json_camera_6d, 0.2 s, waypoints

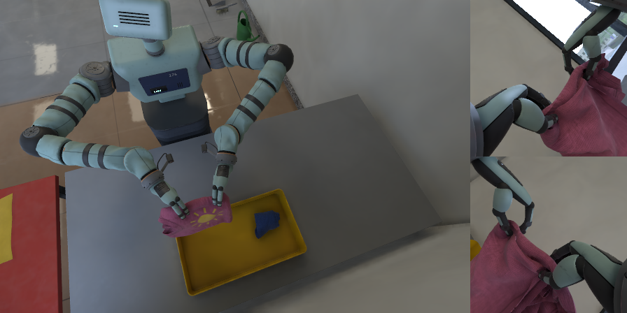R -155 165 654, 38 75 54, 53 30 -79, 4, tips 15 35 103, 18 52 105, 3 51 105. L -54 135 672, -10 88 47, 5 -46 89, 3, tips 14 -36 102, 17 -51 105, 4 -50 104. Base. Camera 998, 4 -39 -92
{"right": {"position": [-0.155, 0.165, 0.654], "rotation": [0.760, -0.585, 0.282, 0.528, 0.305, -0.792], "gripper": 0.004, "thumb": [0.015, 0.035, 0.103], "index": [0.018, 0.052, 0.105], "middle": [0.003, 0.051, 0.105]}, "left": {"position": [-0.054, 0.135, 0.672], "rotation": [-0.993, -0.115, -0.003, 0.051, -0.463, 0.885], "gripper": 0.003, "thumb": [0.014, -0.036, 0.102], "index": [0.017, -0.051, 0.105], "middle": [0.004, -0.050, 0.104]}, "base": [0.000, 0.000, 0.000]}

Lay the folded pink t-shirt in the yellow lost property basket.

{"right": {"position": [-0.147, 0.221, 0.645], "rotation": [0.751, -0.596, 0.286, 0.517, 0.261, -0.815], "gripper": 0.000, "thumb": [0.015, 0.049, 0.097], "index": [0.017, 0.040, 0.101], "middle": [0.003, 0.046, 0.102]}, "left": {"position": [-0.046, 0.191, 0.663], "rotation": [-0.992, -0.128, 0.006, 0.060, -0.422, 0.905], "gripper": 0.000, "thumb": [0.015, -0.047, 0.097], "index": [0.017, -0.040, 0.101], "middle": [0.004, -0.046, 0.102]}, "base": [0.000, -0.001, 0.000]}
